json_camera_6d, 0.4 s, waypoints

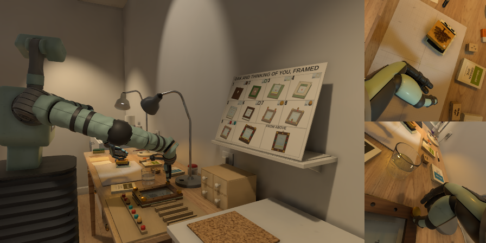R -71 281 1134, 1 100 7, 0 -7 100, 29, tips 13 19 104, 18 61 106, 4 60 105. L -355 212 1410, 88 39 27, 46 -83 -31, 13, tips 10 -16 105, 17 -43 105, 3 -42 105. Base. Camera 445, -1 -100 -9
{"right": {"position": [-0.071, 0.281, 1.134], "rotation": [-1.000, 0.007, 0.003, 0.003, -0.071, 0.997], "gripper": 0.029, "thumb": [0.013, 0.019, 0.104], "index": [0.018, 0.061, 0.106], "middle": [0.004, 0.060, 0.105]}, "left": {"position": [-0.355, 0.212, 1.410], "rotation": [-0.102, -0.398, 0.912, 0.462, -0.831, -0.311], "gripper": 0.013, "thumb": [0.010, -0.016, 0.105], "index": [0.017, -0.043, 0.105], "middle": [0.003, -0.042, 0.105]}, "base": [0.000, 0.000, 0.000]}

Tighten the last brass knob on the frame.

{"right": {"position": [-0.071, 0.281, 1.135], "rotation": [-0.896, 0.046, -0.441, -0.443, -0.072, 0.893], "gripper": 0.030, "thumb": [0.013, 0.019, 0.104], "index": [0.018, 0.061, 0.106], "middle": [0.004, 0.060, 0.105]}, "left": {"position": [-0.355, 0.213, 1.411], "rotation": [-0.103, -0.398, 0.912, 0.461, -0.831, -0.311], "gripper": 0.013, "thumb": [0.010, -0.016, 0.105], "index": [0.017, -0.042, 0.105], "middle": [0.003, -0.041, 0.105]}, "base": [0.000, 0.000, 0.000]}
